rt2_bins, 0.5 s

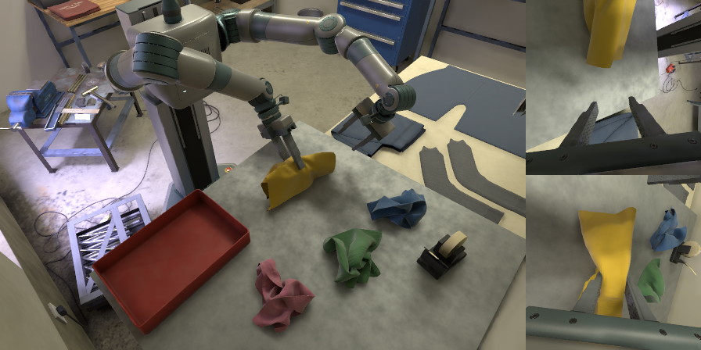R 634 -7 107, 58 1 -82, 82 1 58, 43. L 683 217 104, -50 -1 -87, -87 -1 50, 64. Base. Camera 1134 -585 887, -51 45 -73, 70 71 -5

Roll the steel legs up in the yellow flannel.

0 133 128 124 126 136 128 189 128 128 128 128 128 128 128 128 128 128
